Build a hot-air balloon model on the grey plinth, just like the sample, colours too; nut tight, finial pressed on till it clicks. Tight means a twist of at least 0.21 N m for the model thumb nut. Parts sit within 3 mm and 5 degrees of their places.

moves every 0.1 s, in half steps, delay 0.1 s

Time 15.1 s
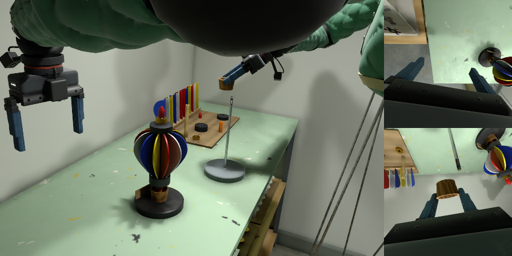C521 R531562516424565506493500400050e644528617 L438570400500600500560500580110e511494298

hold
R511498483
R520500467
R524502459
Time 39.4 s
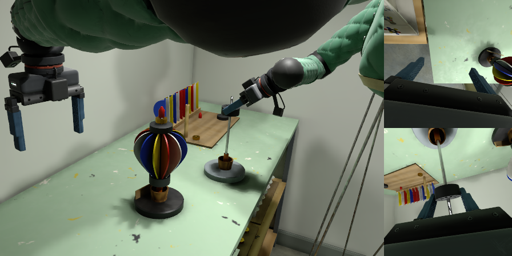C521 R535589508434565538451500413056e638559594 L438570400500600500560500580110e511495298

R502596500
R502594500
R502590500
R504574500
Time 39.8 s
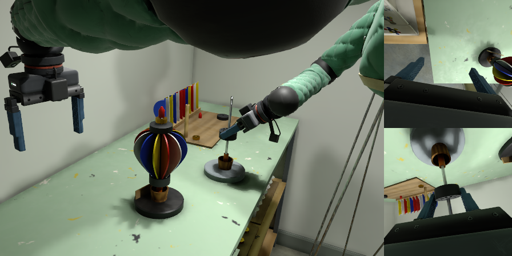C521 R535606508434565538451500413056e642563592 L438570400500600500560500580110e511495298

R504554500
R502526500
hold
hold
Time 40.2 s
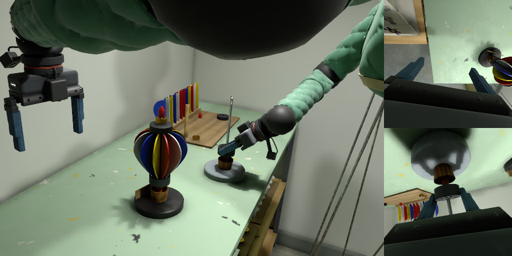C521 R535619508434565537451500413056e644566589 L438570400500600500560500580110e511495298

hold
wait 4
R502498500500500500514
hold
hold
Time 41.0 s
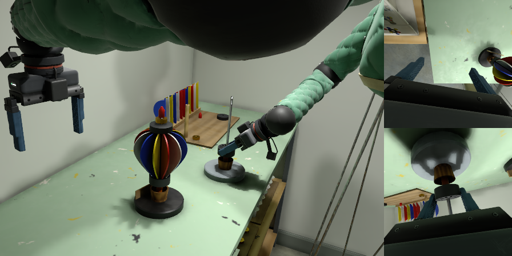C521 R535619508434565537451500413070e644566589 L438570400500600500560500580110e511495298

hold
R508490498
R520476491
R531460484
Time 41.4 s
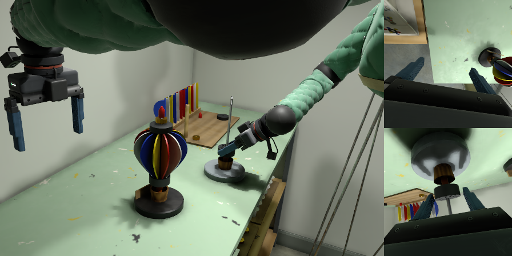C521 R536618507434565537451500413070e644566589 L438570400500600500560500580110e511495298

R541448480
R546450492500500500493
R545466522500498500500
R541484558500496502487
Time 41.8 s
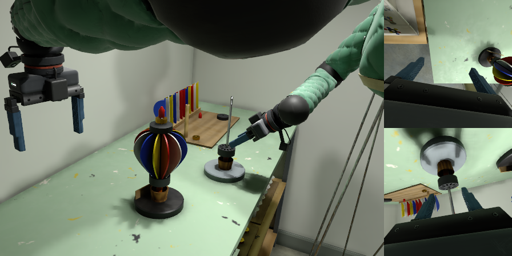C521 R544608505434565537451500413063e647565590 L438570400500600500560500580110e511495298

R535494594500496502500
R522496615500496502493
R499494622500496500500
R470492616500496500500e525428555
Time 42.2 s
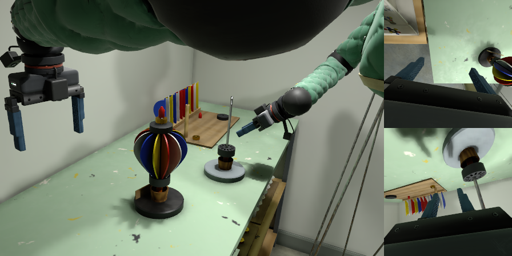C521 R549607528432565535454499411044e664551606 L438570400500600500560500580110e511495298

R440490607e494438542
R421492600500498500497
R417498593
R419502594500498500496
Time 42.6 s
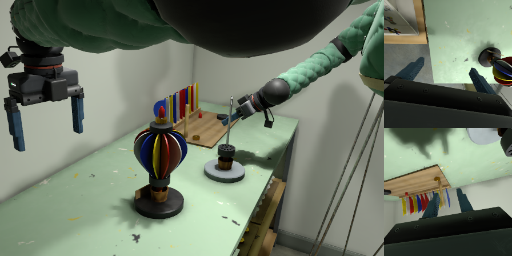C521 R534607549432565534455500411041e662540613 L438570400501600500560500580110e511495298

R421510596
R425516594500498502496
R432524582
R444530567
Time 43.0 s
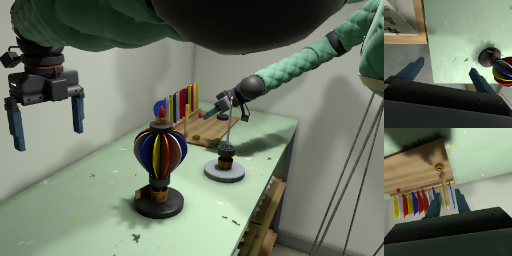C521 R519610566431564533456499410033e658536614 L438570400500600500560500580110e511494298

R454534541
R465528522e460504492
R484516509e472504494
hold
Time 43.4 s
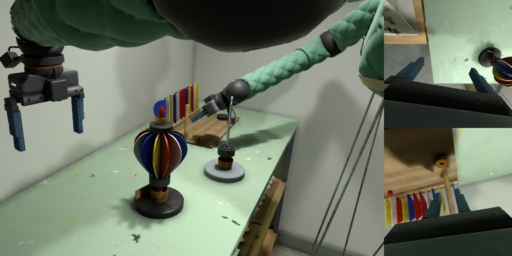C521 R509616574431564533456499410033e652537614 L438570400501600500560500580110e511494298

hold
R504496500
R498502502
R486510507
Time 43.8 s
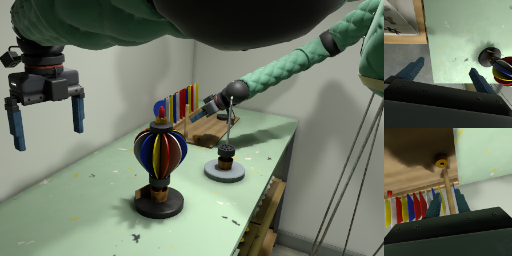C521 R509616574431564533456499410033e652537614 L438570400500600500560500580110e511494298

R476520509
R473524513
R475524515
R477520513
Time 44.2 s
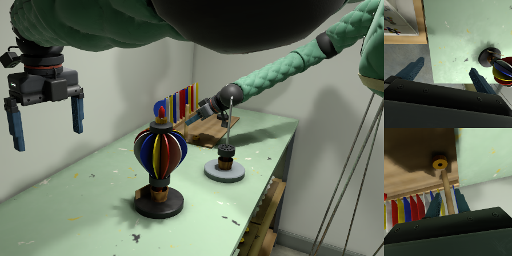C521 R504621577431564533456499410033e648538612 L438570400501600500560500580110e511494298

R483516511
R492508506
hold
hold
